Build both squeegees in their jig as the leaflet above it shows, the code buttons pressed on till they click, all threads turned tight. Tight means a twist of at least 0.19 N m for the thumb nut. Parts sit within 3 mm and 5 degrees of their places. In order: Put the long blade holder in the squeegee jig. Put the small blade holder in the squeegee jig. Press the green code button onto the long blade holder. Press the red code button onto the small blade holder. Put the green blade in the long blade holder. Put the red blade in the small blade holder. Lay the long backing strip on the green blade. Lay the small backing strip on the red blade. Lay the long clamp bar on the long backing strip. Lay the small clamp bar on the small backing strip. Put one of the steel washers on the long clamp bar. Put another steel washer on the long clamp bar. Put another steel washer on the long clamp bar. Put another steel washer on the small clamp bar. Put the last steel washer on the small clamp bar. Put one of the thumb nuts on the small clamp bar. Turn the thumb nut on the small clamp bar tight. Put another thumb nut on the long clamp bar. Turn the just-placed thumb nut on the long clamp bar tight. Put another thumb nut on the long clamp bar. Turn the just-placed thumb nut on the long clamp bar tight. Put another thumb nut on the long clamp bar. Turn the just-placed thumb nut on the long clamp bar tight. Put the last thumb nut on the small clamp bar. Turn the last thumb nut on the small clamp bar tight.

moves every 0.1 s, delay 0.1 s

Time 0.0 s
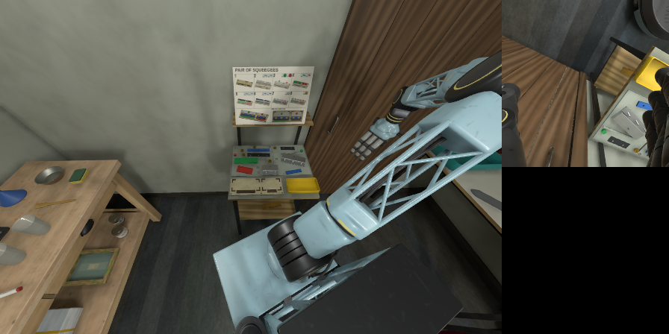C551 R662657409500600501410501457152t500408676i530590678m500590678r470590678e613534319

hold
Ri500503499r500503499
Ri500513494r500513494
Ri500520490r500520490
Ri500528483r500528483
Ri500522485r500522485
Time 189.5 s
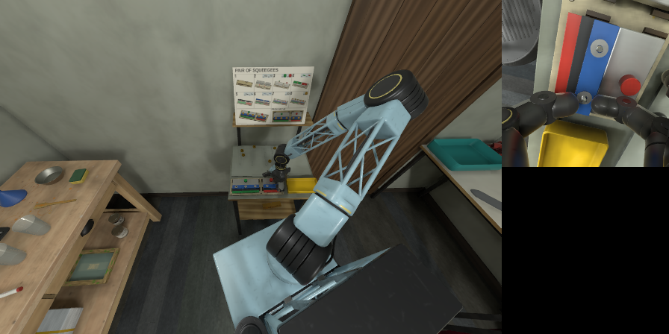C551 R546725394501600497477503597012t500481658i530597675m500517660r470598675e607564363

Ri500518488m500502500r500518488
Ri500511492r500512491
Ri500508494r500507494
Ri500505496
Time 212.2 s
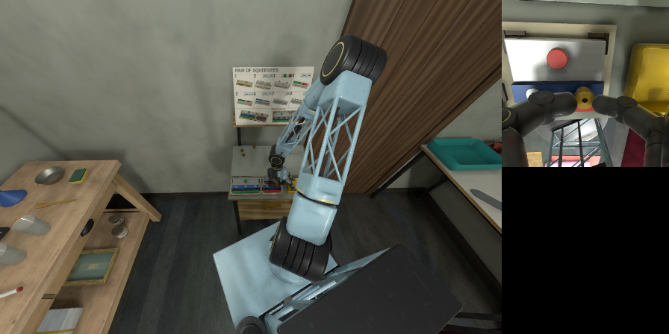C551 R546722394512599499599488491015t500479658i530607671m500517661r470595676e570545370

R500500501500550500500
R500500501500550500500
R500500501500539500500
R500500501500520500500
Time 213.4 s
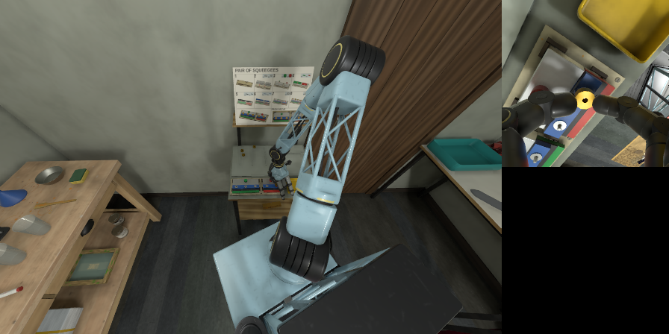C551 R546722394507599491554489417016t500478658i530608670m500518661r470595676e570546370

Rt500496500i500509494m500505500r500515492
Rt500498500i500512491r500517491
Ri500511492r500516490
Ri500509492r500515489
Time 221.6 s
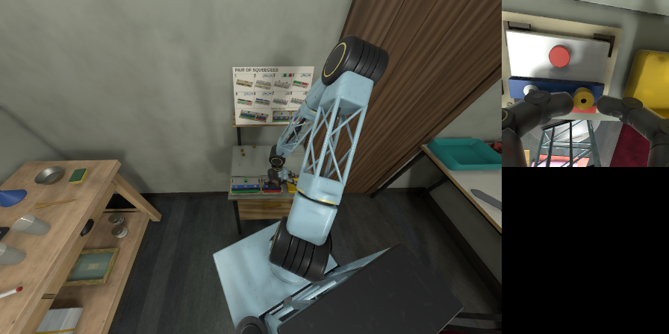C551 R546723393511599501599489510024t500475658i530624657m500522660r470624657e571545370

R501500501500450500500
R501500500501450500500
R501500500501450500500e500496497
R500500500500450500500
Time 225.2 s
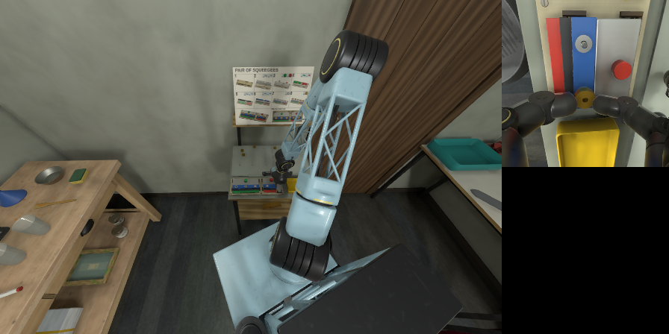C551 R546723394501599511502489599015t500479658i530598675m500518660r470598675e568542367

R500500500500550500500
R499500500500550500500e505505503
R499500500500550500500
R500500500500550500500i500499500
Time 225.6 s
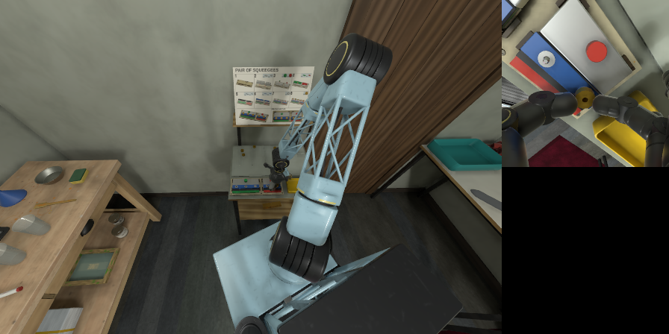C551 R547723394509599508574488566015t500479658i530597676m500518660r470594676e572544368

R499500500500550500500
R499500500500550500500i500499500
R499500500500550500500i500498500
R499500500500550500500
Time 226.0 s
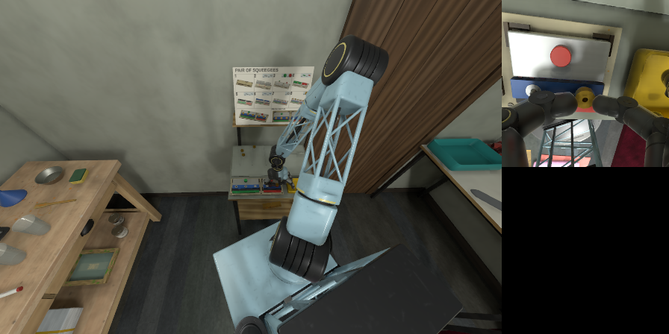C551 R546723394512599500599488500015t500479658i530596676m500518660r470594676e571545370

R499500501500550500500
R500500501500550500500
R500500501500550500500
R500500501500539500500
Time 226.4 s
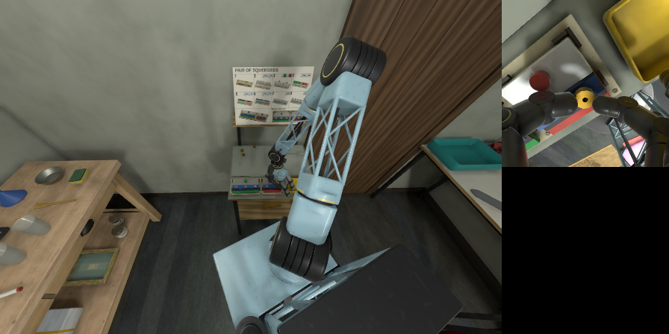C551 R546723393509599492574488434015t500479658i530594676m500518660r470594676e570546370

R500500500500520500500
R500500500
hold
hold
Rt500502499m500496498
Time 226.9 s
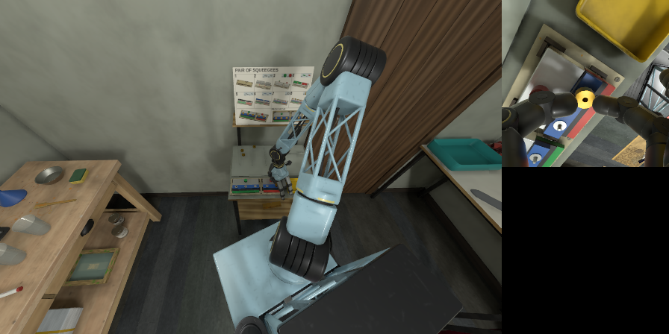C551 R546723393506599491554489417015t500479658i530594676m500518660r470594676e570546370

Rt500501500m500499500
Rt500499500m500501500
hold
Rt500498500m500502500
Rt500498500i500502499m500503500r500502499
Rt500497500i500513494m500504500r500513494
Ri500520489r500520489
hold
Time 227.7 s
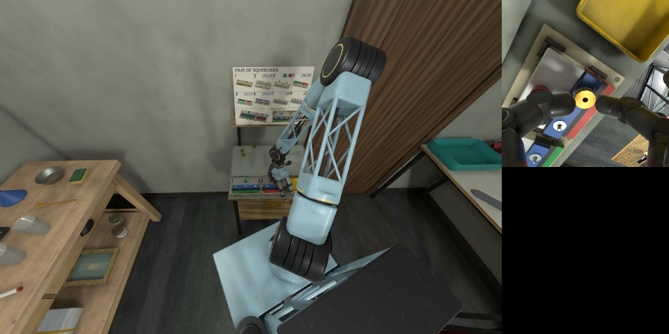C551 R546723393506599490554488417021t500477658i530602673m500522660r470601673e570546370

Ri500515489r500515490
R500500500500489500500i500512491r500511492
R500501500500470500500r500509493
R501501499500455500500i500506496r500506495
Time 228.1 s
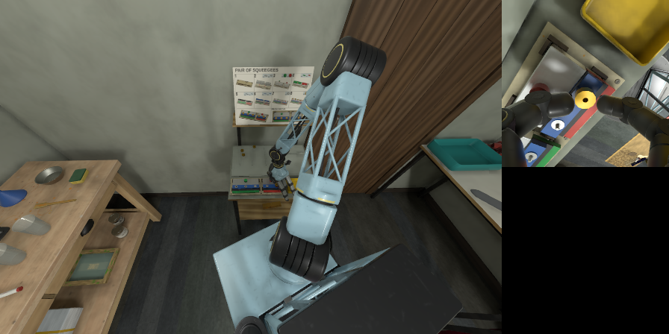C551 R546723394507599491558488420023t500476658i530619661m500523661r470619662e570546370

R501500499500450500500
R500500499500449500500
R500500499501449500500
R500500499501450500500i500502498
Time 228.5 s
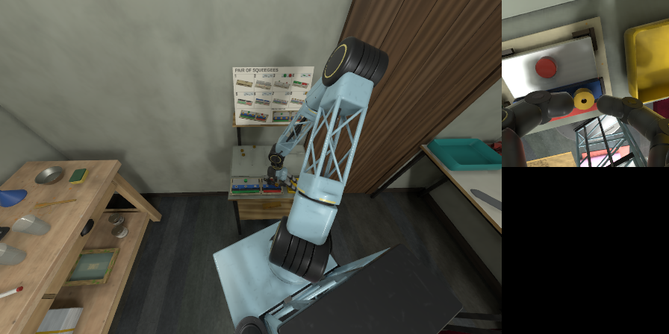C551 R546723394511599497596488475024t500475658i530623658m500523661r470624657e572546370

R501499500500450500500
R501499500500450500500
R501500500501450500500
R501500500501451500500e501497496
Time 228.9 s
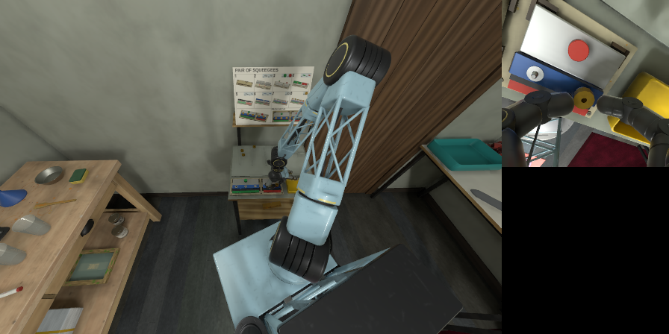C551 R546723394510599506584489553024t500475658i530623659m500523661r470624657e572545369

R500500500500451500500
R500499501500450500500e497495497
R500499501500450500500
R500500501500450500500
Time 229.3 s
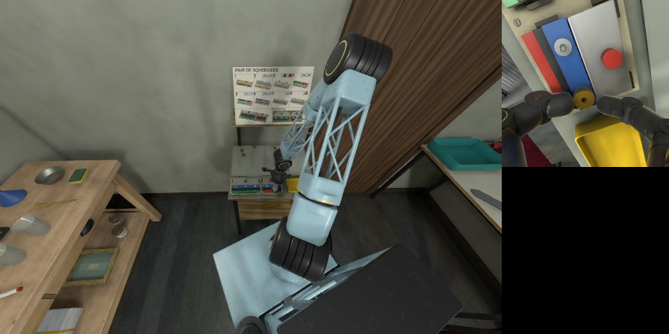C551 R546723394503599511528489595024t500475658i530623659m500523661r470624657e571544368

R500500501500450500500
R500500501501450500500
R500499500500450500500
R501500500500450500500
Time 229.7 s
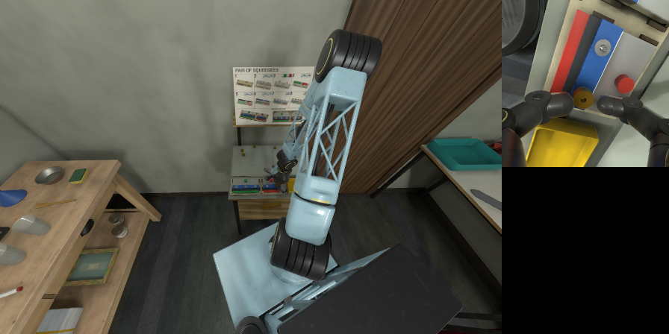C551 R546723395495599511457488590024t500475658i530623659m500523661r470624657e564541368

R499500501500450500500
R500500499500451500500
R500500500500451500500e486501503
R499500500500451500500
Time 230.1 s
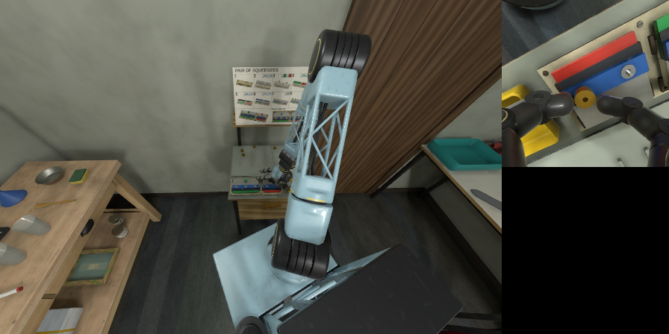C551 R546723394489599505408488538024t500475658i530623659m500523661r470624657e558541369

R499500500500450500500
R500500500500461500500t500503500i500502498m500496500
R500500500499480500500t500505500m500494500
hold
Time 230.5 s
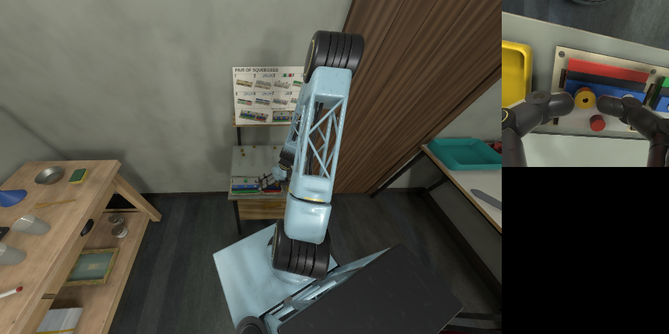C551 R545723394488599498403488478021t500476658i530622659m500521661r470624657e555541370

Rt500501500m500496500
Rt500502498i500502498m500495497r500498501
Ri500499500r500495504
R500500500500512499500t500503498i500498501m500494497r500493506
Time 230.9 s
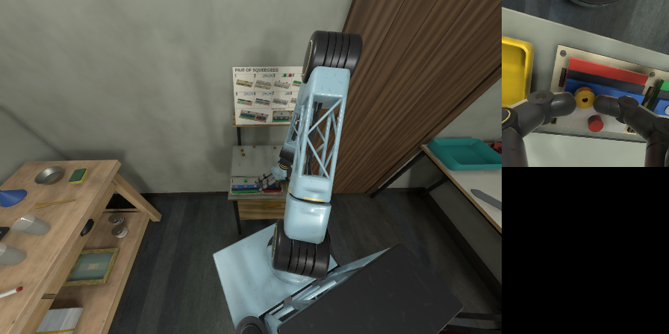C551 R545723394488599497403488477017t500478658i530621660m500518661r470623658e555541370

R500499500500531499500i500499501r500495504
R500499500500545500500t500504498i500501500m500493497r500494505
R501499500500550500500t500505498i500501499r500493505
R501499500500550500500i500498501m500492496r500492505
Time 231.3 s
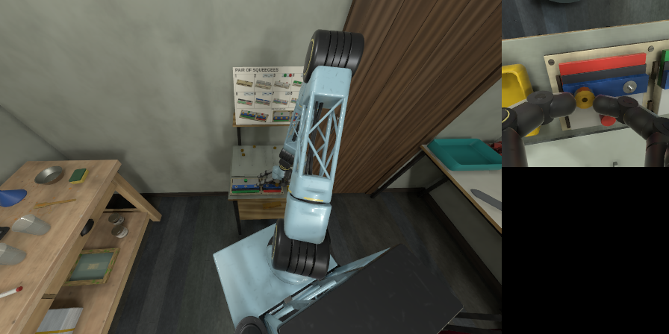C551 R546723395489599501402489513017t500478658i530617664m500518660r470617663e555541370

R500499500501550500500t500506497i500495504m500491495r500493505
R500500499500550500500i500493505m500490495r500493504
R501500499500550500500t500507497i500493505m500489495r500493504e519501497
R500500500500550500500m500488494r500493504
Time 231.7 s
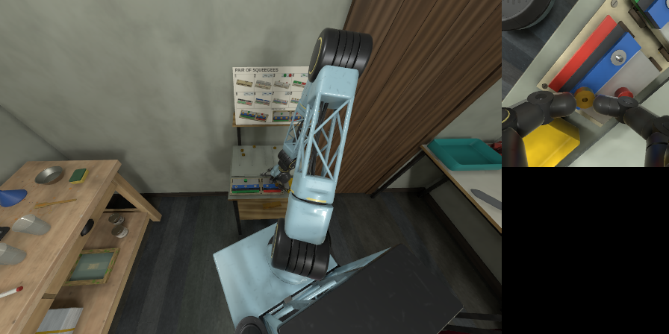C551 R546723395494599509442489581017t500478658i530612667m500518661r470607670e558540369

R501500499500551500500i500495503r500493504
R501500499500551500500i500495503r500493504
R500500500500550500500i500494503r500494503
R500500499500550501500i500494503m500489494e519507500
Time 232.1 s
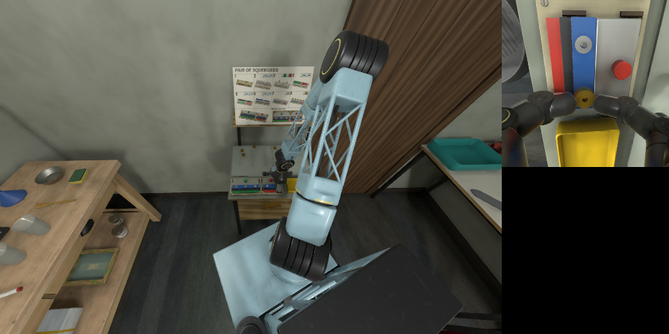C551 R546723394502599511511489599017t500478658i530606671m500518661r470599675e568542368

R500500499500550501500i500495503r500497501
R500500500500550500500i500494503e509506502
R499500500500550500500t500506497
R499500500500550500500i500497501
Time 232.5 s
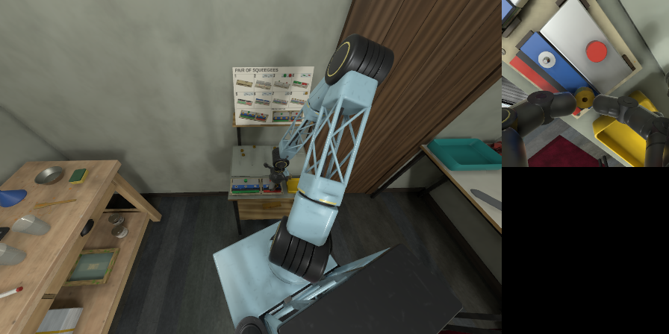C551 R547723394509599507574489566017t500478658i530599675m500518661r470595676e573544368

R499500500500550500500i500498501
R499500500500550500500i500498501m500490495e500503504
R499500500500550500500
R500500500500550500500
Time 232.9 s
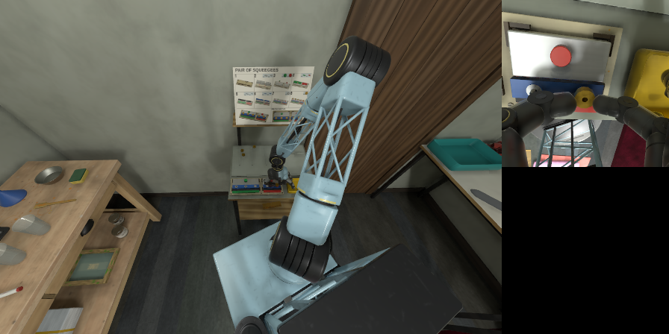C551 R546723393511599500599489500017t500478658i530596676m500518661r470595676e573546369

R500500501500550500500
R500500501500550500500
R500500501500550500500
R499500501500539500500
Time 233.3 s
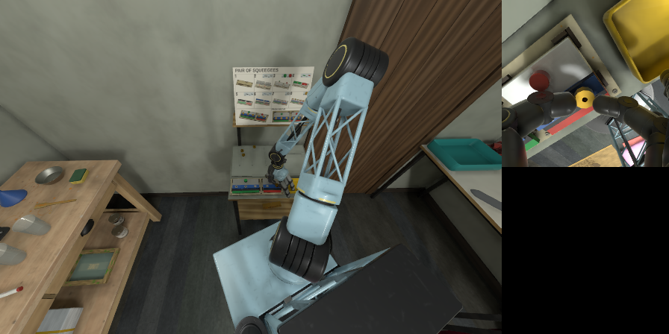C551 R546723393509599493580489441017t500478658i530595676m500518661r470595676e572547370

R499500500500520500500
R500500500
hold
hold
Rt500503499m500495498
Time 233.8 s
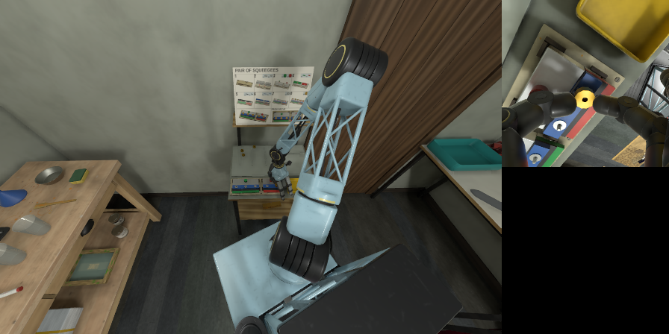C551 R546723393506599491554489417017t500478658i530595676m500518661r470595676e572547370

Rt500499500m500499500
Rm500501500
hold
Rt500498500m500502500
Rt500498500m500502500
Rt500497500i500504498m500504500r500504498
Rt500498500i500516491r500515492
Rt500499500i500520488m500502499r500517491
Ri500519487r500516490
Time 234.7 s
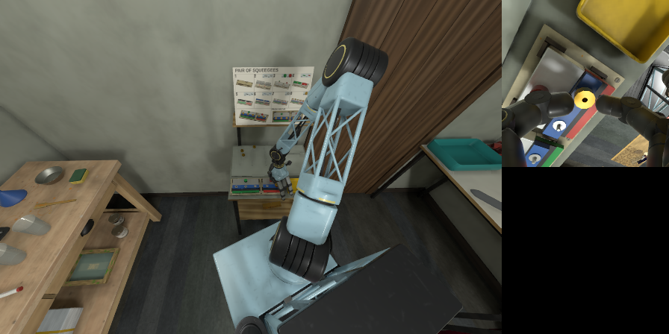C551 R546723393506599491554489417023t500475658i530600674m500522661r470600674e572547370

R500500500500489500500i500515489r500515490
R500501500500470500500i500510492r500513490
R500501499500455500500i500506495
R501501499500450500500r500503497
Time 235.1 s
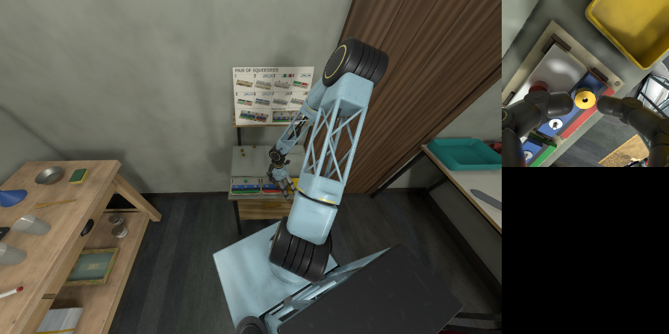C551 R546723394508599492569489429024t500475658i530622660m500523660r470621660e572547371

R500500499500450500500r500504496
R501499500501450500500i500501499
R501499500501450500500
R501500499500450500500r500503497
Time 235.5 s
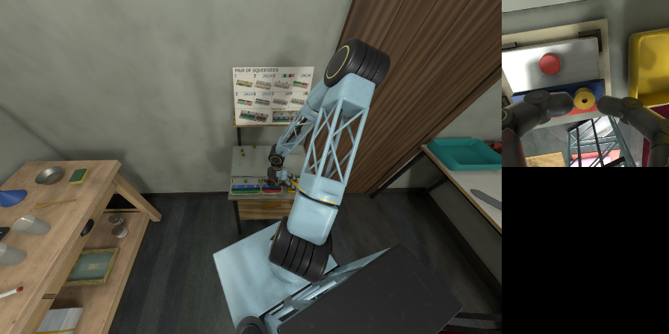C551 R546723394511599498598489483024t500475658i530624657m500523660r470621660e574547370

R500500500500450500500
R500500500501450500500
R500499500501450500500r500503497
R501499500500450500500e498495496
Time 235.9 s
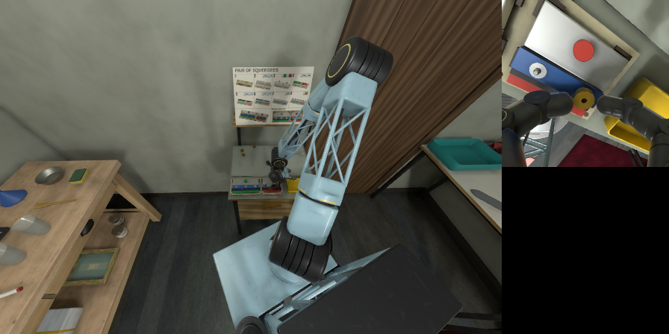C551 R546723394509599506584489553024t500475658i530625657m500523660r470620661e574546369

R501499501500450500500r500503497
R501500501501450500500r500503497
R500500500501450500500r500503497
R500500500500450500500r500506494e480494500
